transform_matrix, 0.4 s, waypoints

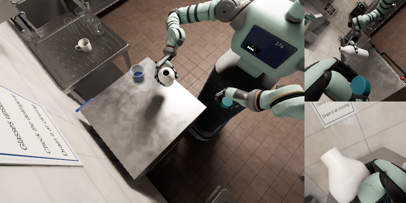R 454 -216 1255, 39 83 -40, 87 -48 -14, 62, tips 13 -7 103, 17 69 105, 3 66 107. L 403 35 1339, 1 -5 -100, -18 98 -5, 31, tips 11 -12 104, 17 -56 106, 3 -54 105. Camera 738 34 1891, -23 -31 -92, -73 68 -4
right matrix: 0.307 0.868 0.391 0.454 0.290 -0.476 0.830 -0.216 0.906 -0.142 -0.398 1.255; gripper: 0.062; thumb: 0.013 -0.007 0.103; index: 0.017 0.069 0.105; middle: 0.003 0.066 0.107
left matrix: -0.983 -0.183 0.011 0.403 -0.184 0.982 -0.050 0.035 -0.001 -0.051 -0.999 1.339; gripper: 0.031; thumb: 0.011 -0.012 0.104; index: 0.017 -0.056 0.106; middle: 0.003 -0.054 0.105

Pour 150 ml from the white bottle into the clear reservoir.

right matrix: 0.489 0.767 0.416 0.438 0.411 -0.623 0.666 -0.311 0.770 -0.155 -0.619 1.250; gripper: 0.047; thumb: 0.011 0.000 0.104; index: 0.017 0.044 0.101; middle: 0.004 0.053 0.103
left matrix: -0.983 -0.183 0.011 0.403 -0.184 0.982 -0.050 0.035 -0.002 -0.051 -0.999 1.339; gripper: 0.016; thumb: 0.014 -0.042 0.096; index: 0.017 -0.036 0.098; middle: 0.003 -0.045 0.101
